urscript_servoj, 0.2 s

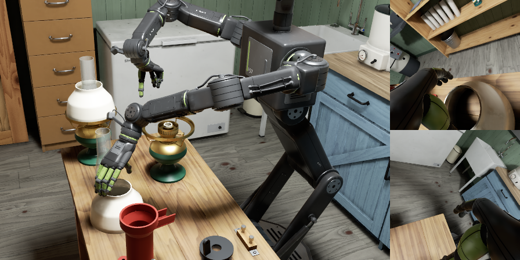R joints 110 36 -120 92 -67 109 9, 421 -266 253, -2 2 -100, -76 -64 0, 92, tips 15 -7 124, 24 100 125, 7 100 125, -10 40 66, -22 39 59. L joints 91 11 -120 60 -114 63 -85, 657 128 134, -1 0 -100, -85 -53 1, 96, tips 15 20 118, 21 -113 120, 4 -114 121, -12 -114 117, -29 -111 98. Torso joints 456. Base. Camera 879 1259 939, -35 -81 -48, -92 38 4
servoj([1.9135, 0.6284, -2.0891, 1.6130, -1.1704, 1.8952, 0.1617]) # right
rq_move(11) # right
set_thumb([0.015, -0.007, 0.124]) # right
set_index([0.024, 0.100, 0.125]) # right
set_middle([0.007, 0.100, 0.125]) # right
set_ring([-0.010, 0.040, 0.066]) # right
set_little([-0.022, 0.039, 0.059]) # right
servoj([1.5863, 0.1880, -2.0930, 1.0390, -1.9882, 1.0948, -1.4802]) # left
rq_move(0) # left
set_thumb([0.015, 0.020, 0.118]) # left
set_index([0.021, -0.113, 0.120]) # left
set_middle([0.004, -0.114, 0.121]) # left
set_ring([-0.012, -0.114, 0.117]) # left
set_little([-0.029, -0.111, 0.098]) # left
set_torso([0.456])
set_base([0.000, 0.000, 0.0000])

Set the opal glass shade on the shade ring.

rq_move(9) # right
set_index([0.024, 0.101, 0.126]) # right
set_little([-0.021, 0.039, 0.059]) # right
servoj([1.5506, 0.1739, -2.1027, 1.0109, -2.0080, 1.0722, -1.4641]) # left
set_thumb([0.015, 0.020, 0.119]) # left
set_index([0.021, -0.108, 0.123]) # left
set_middle([0.004, -0.111, 0.123]) # left
set_ring([-0.012, -0.110, 0.120]) # left
set_little([-0.029, -0.107, 0.101]) # left
